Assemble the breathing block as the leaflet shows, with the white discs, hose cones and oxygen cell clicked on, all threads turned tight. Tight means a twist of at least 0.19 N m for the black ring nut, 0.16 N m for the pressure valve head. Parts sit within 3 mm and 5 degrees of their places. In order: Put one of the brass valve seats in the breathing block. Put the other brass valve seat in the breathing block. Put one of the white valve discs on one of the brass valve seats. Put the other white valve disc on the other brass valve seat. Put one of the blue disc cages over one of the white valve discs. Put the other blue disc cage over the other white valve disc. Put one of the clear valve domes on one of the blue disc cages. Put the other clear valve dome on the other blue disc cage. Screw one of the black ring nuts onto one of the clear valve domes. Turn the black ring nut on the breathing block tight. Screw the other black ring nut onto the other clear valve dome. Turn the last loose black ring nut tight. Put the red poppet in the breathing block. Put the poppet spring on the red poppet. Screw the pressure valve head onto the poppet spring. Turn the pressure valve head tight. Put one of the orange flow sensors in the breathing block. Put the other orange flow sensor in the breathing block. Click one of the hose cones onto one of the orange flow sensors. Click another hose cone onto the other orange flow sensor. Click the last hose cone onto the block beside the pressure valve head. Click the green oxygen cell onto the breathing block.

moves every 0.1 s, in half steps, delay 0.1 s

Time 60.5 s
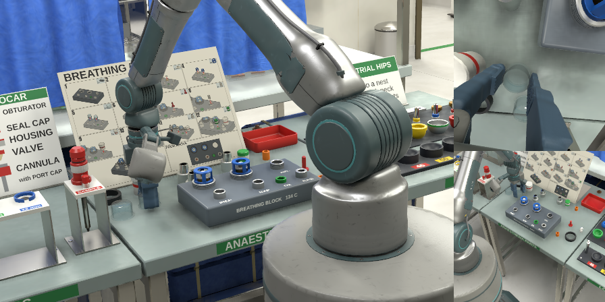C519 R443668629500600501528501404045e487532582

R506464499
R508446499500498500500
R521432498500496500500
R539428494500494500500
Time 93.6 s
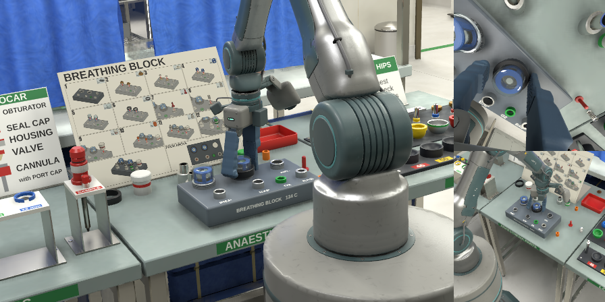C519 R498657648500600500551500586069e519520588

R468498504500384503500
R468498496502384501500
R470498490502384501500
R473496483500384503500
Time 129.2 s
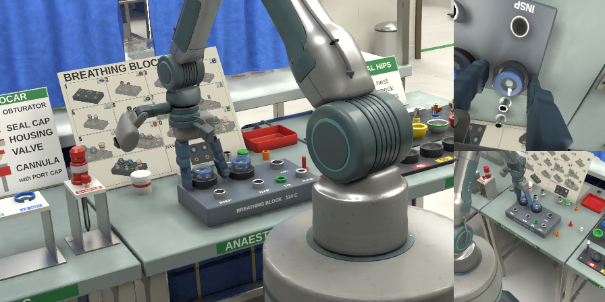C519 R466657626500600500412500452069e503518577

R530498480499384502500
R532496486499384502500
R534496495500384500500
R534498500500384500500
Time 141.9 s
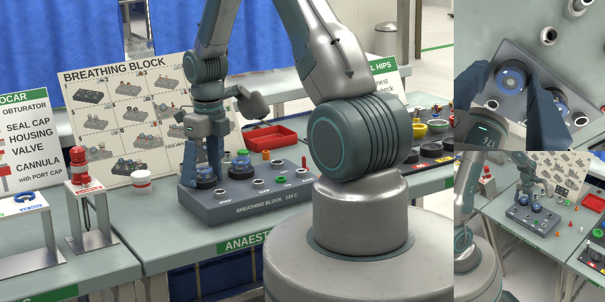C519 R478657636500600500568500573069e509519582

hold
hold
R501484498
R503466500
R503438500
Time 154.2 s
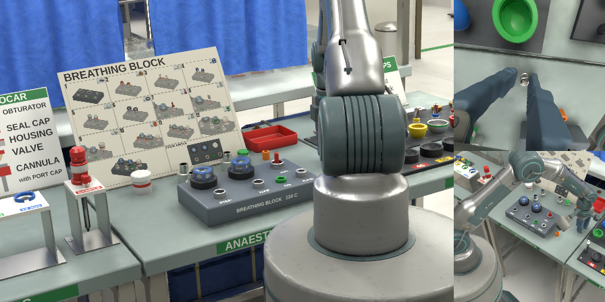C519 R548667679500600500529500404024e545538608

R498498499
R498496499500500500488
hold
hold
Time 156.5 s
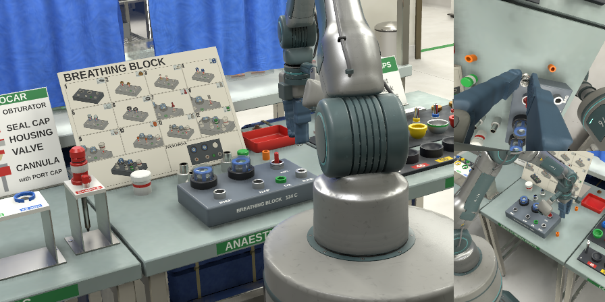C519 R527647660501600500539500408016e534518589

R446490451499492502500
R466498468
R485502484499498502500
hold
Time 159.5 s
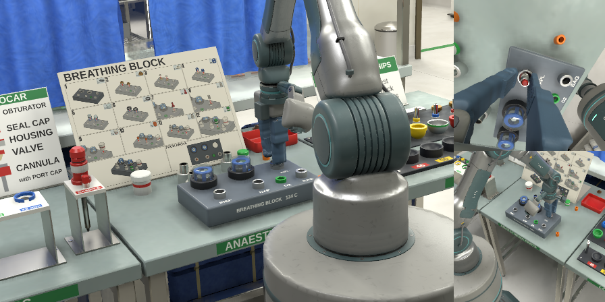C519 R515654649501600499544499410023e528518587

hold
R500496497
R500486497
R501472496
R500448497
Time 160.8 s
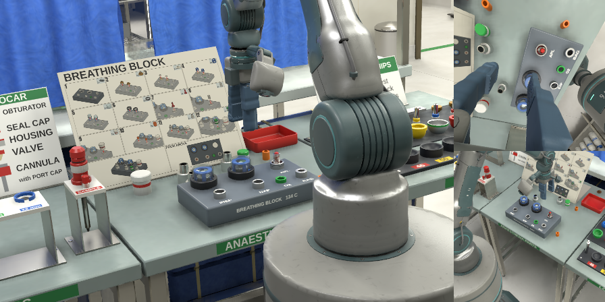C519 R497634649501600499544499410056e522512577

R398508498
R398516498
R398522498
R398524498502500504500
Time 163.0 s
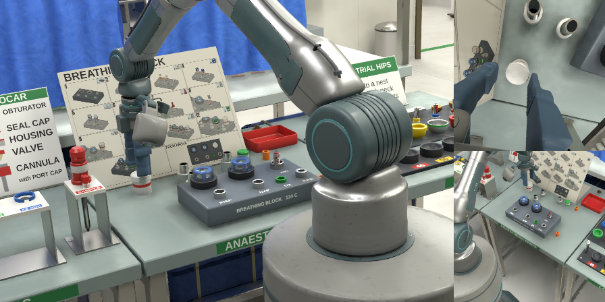C519 R438657649500600500544500410056e488537588

R501520498
R503518500
R503512500
R502506501
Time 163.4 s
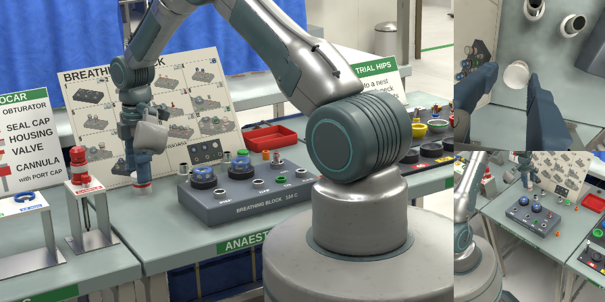C519 R438662649500600500544500410056e487539590

hold
R503498500
R503498500500500500487
hold
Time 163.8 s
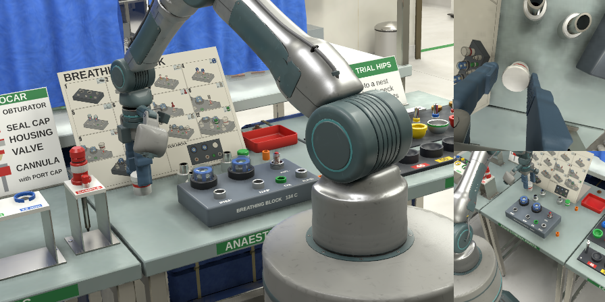C519 R438663649500600500544500410056e487540590

hold
R501496498
hold
R501496498502500501496
hold
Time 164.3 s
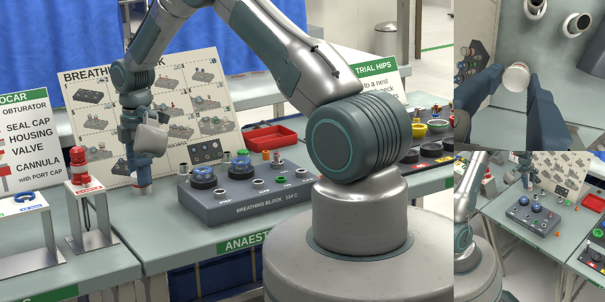C519 R437663649500600500544500410046e487540590

hold
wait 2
R506496499
hold
R506496499
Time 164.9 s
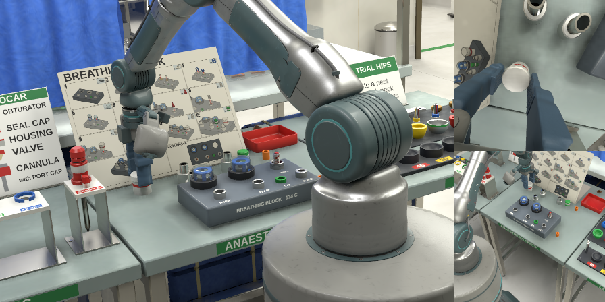C519 R438663649500600501544501410046e487540590

hold
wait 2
R503492500
R501482498
R506462499500498500500
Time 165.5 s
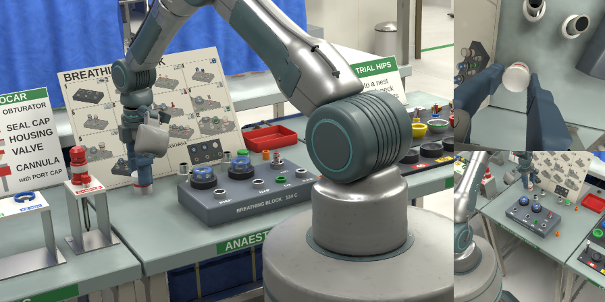C519 R438663649500600501544501410046e487540590

R514444498500496500500
R531430498500494500500
R551428498500488500500
R572430500500482500500
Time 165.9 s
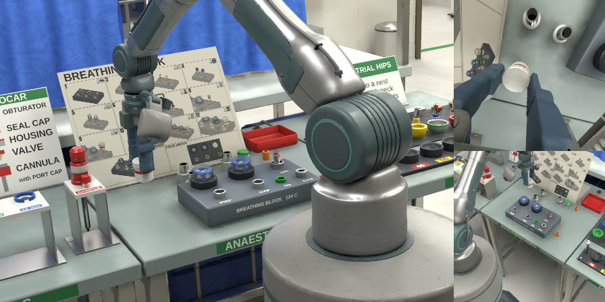C519 R441653649500600501546501411046e491533587

R587438499498480499500
R597444499498478499500
R602450500501476498500
R604454499501474498500
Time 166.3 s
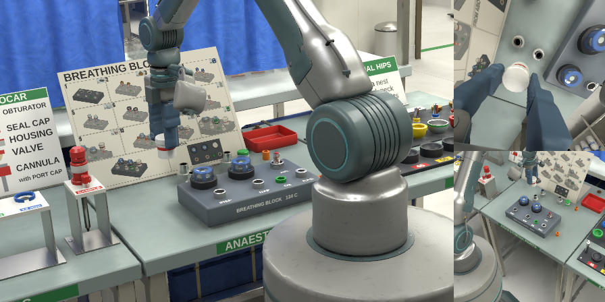C519 R457640649499600500559501419046e503522582

R606458498500474497500
R606464498498476499500
R607468499498476499500
R609476500501474498500
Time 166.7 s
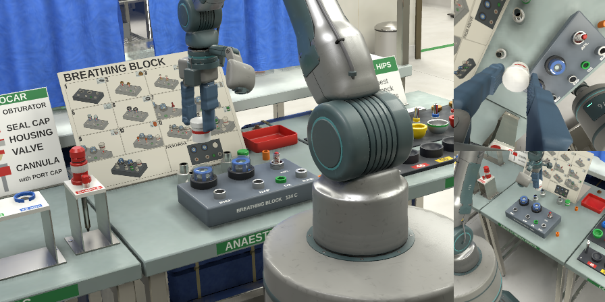C519 R479632649499600500573501431046e515514577

R609486500501472498500
R610496498501474498500
R607506499500474497500
R597520499500476497500
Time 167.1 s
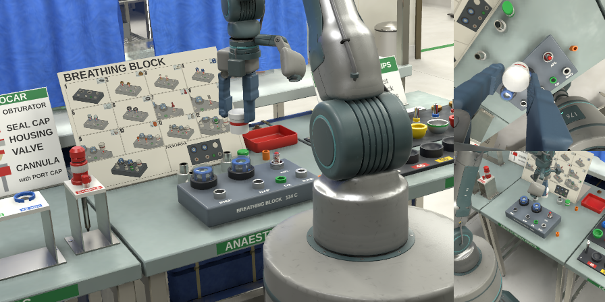C519 R499629649499600500583501445046e526509574

R577536499501482498500
R553550499501488498500
R528556498
R511550498
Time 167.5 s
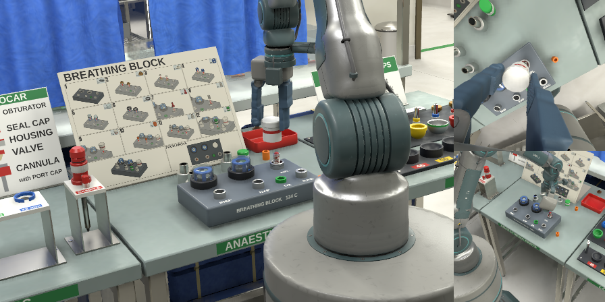C519 R518636649500600500591501459046e532510576

R502536497
R500518497
R498506496500498500500
hold
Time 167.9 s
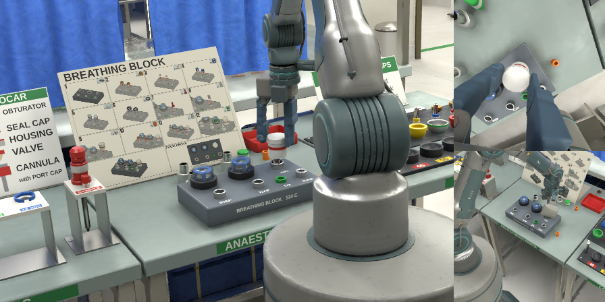C519 R520644649500600500591500460046e531513581

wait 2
R500498497
R500500497
R500504497
R500506497
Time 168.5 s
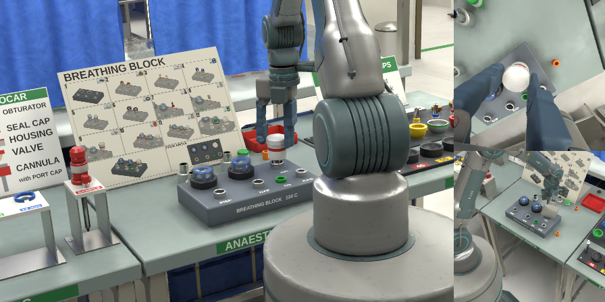C519 R520645649500600500592500460046e531513581

R500508497
R500508497
R500508497
R500508497
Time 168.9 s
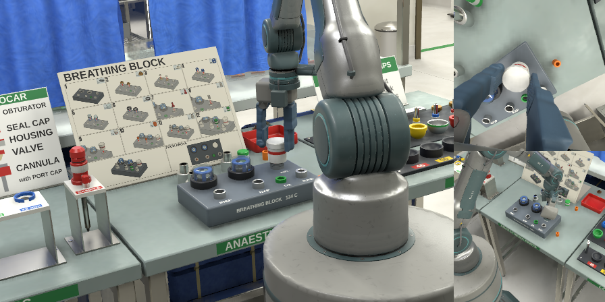C519 R519647649500600500592500460046e531514583

R498506499
R501504498
hold
R501498498
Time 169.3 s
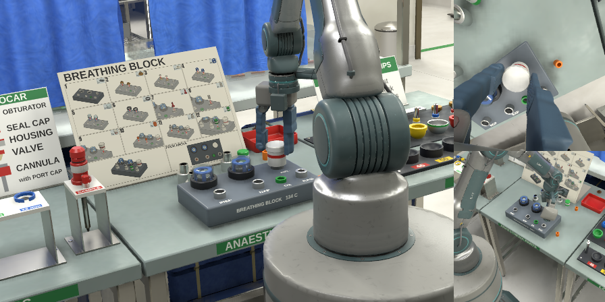C519 R519649649500600500592500461046e531514584

hold
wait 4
R499498494500530500500
R495500489503560500500
R489500487503590500500
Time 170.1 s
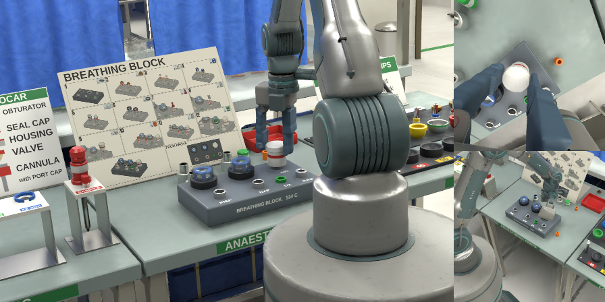C519 R519649648500600500589500454046e531514583

R485500487500608500500
R481500489499616502500
R479500492500618503500
R478500496500618503500
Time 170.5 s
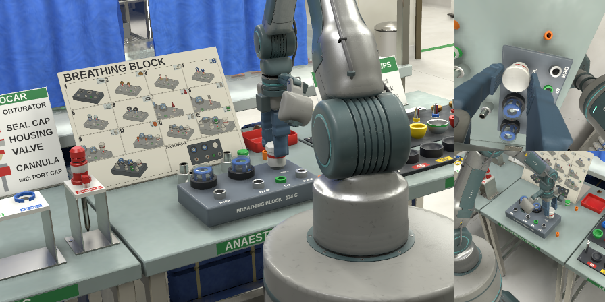C519 R515649646501600501526500404046e529513582

R479500502500618503500
R480500508500618503500
R482500511502618504500
R485500514503618502500
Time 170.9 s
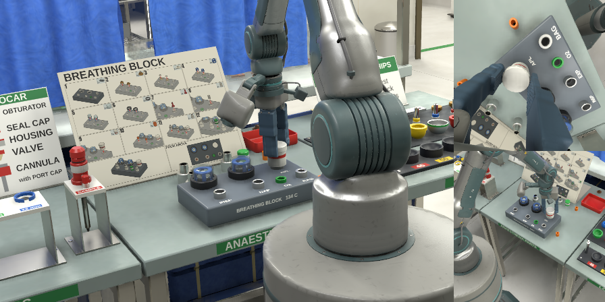C519 R510649647501600500445501417046e527514582

R488500516502618501500
R493500520502618501500
R498500520502618501500
R502500521503618500500
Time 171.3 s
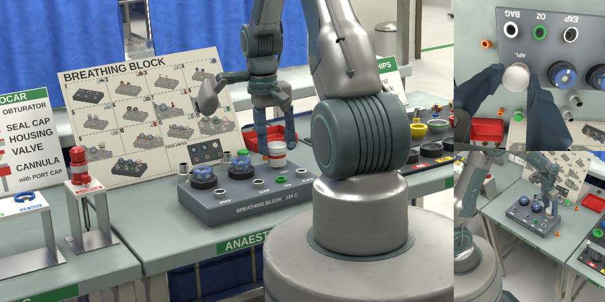C519 R508649651500600500401500486046e525516585

R508500520503618500500
R511500518503618500500
R515500516501618498500
R518500513501618498500
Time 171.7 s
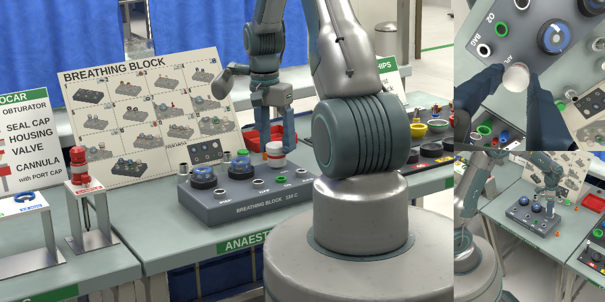C519 R510649655500600500424500566046e526518587

R521500508501618498500
R522500504501616498500
R523500499501616498500
R522500494500616497500
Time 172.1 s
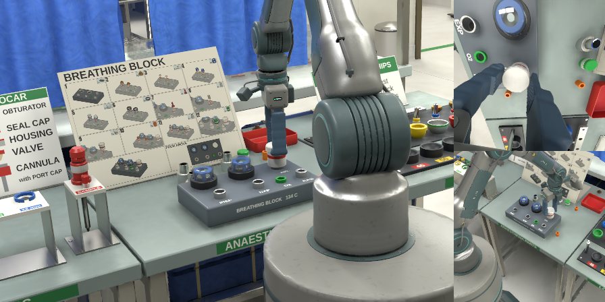C519 R514649657499600501499499600046e528518588

R521500491500618497500
R518500486498618499500
R515500483498612499500
R511500485498584499500
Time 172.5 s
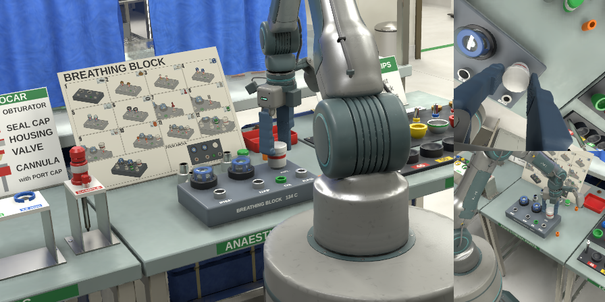C519 R518649655500600501575499567046e530517587

R504500491498552499511
R501500496498524499500
R501500498
R500498497
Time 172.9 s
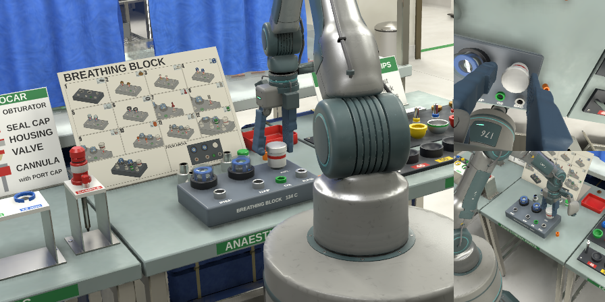C519 R519650654500600501593499538057e531516586

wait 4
R497498498
hold
hold
R498498503500472500500
R499498509500442500500
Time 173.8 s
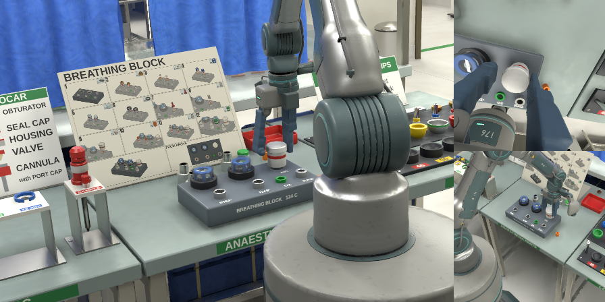C519 R519649654500600500592499538057e531517587

R492498514500412500500
R487496515500394503500
R479496512500386503500
R475498507502384501500
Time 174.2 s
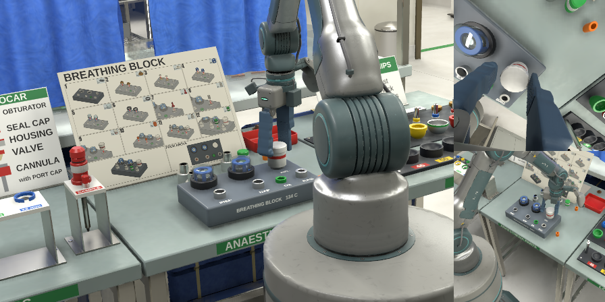C519 R518649657500600500557500582057e530518588

R473498500503382500500
R474498496502384501500
R475496490500384500500
R478498486500384500500
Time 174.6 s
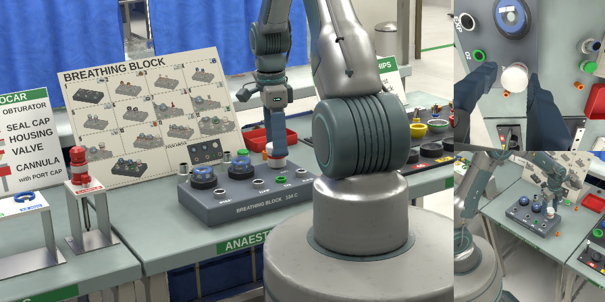C519 R512649657500600500476500597057e527519589

R480498480500384503500
R484498478500384503500
R490496476500384500500
R496498472500384500500
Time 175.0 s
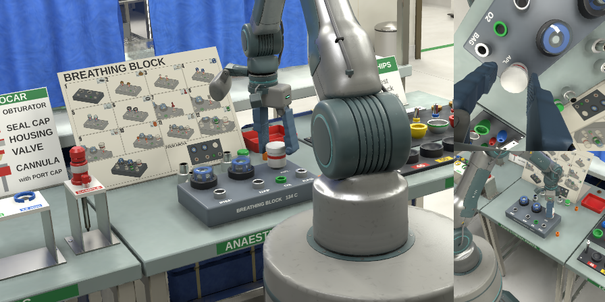C519 R508649654500600501411500546057e525518587

R498498472499384502500
R504498471499384502500
R510498475500384500500
R516498477500384500500
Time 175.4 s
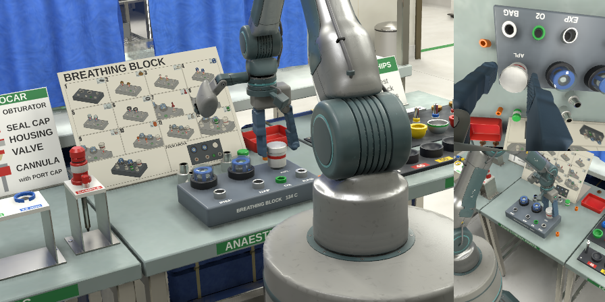C519 R508649649500600501407500464057e525516584

R520498480500384500500
R523498485500384500500
R527498490500384500500
R525498496498390499500
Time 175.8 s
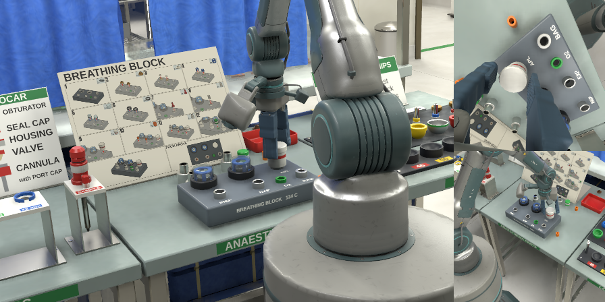C519 R511650645500600501465501406057e527514582

R517498500498416499500
R509498504500448500486
R505496504500478500500
R502496501501494498500
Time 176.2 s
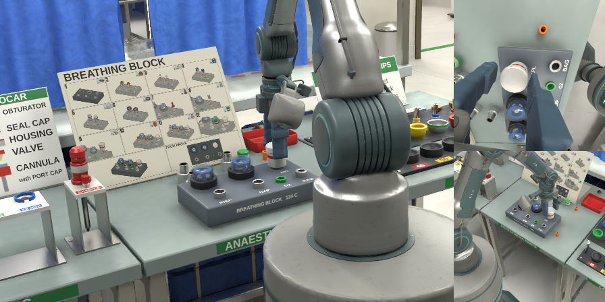C519 R515650645500600500525500403057e529514582

hold
hold
hold
R500498497500500500495
